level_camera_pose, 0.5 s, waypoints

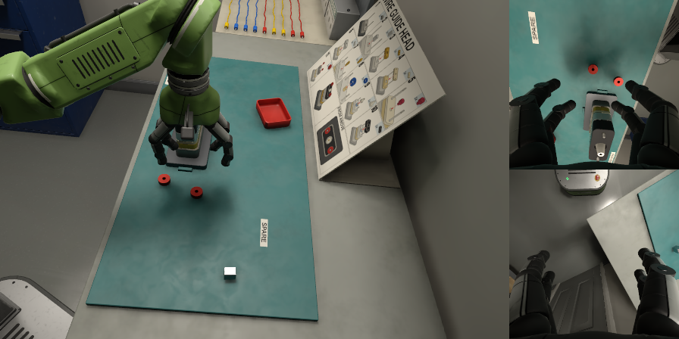R -164 389 -5, 0 100 0, 50 0 87, 126, tips 18 -74 147, 18 74 147, -18 74 147, -18 -74 147. L -64 457 410, 1 100 0, -100 1 -6, 96, tips 18 54 147, 18 -58 147, -18 -37 146, -18 36 147. Base. Camera 580, 8 77 64, 99 -11 0
R459597249500600500550500587126t500500500i500500500m500500500r500500500 L484614353501600500400501494096t500500500i500500500m500500500r500500500 B500500500

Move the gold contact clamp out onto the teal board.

L479605379500600500400500501060t500483500i500518500
